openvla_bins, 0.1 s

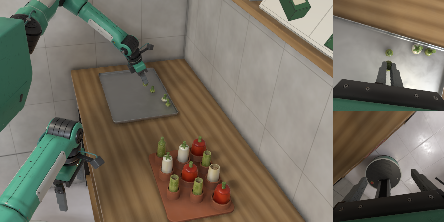R -267 226 1077, -5 82 57, -19 55 -81, 110. L -104 -146 1816, 30 69 65, 39 54 -75, 11. Base. Camera 1854, 5 -82 -57

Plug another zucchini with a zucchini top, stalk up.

128 128 128 128 128 128 255 131 128 107 128 128 128 17 128 128 128
